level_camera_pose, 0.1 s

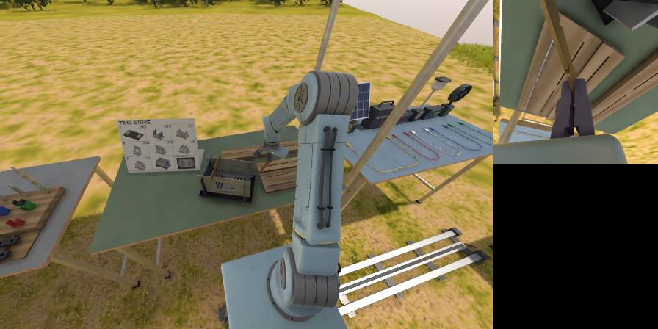R 111 558 573, 1 100 0, -82 1 57, 2. Base. Camera 742, 0 72 69, 100 0 0
R528639393501600500418501557002 B500500500

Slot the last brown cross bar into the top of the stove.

R515634390501600501411501545000
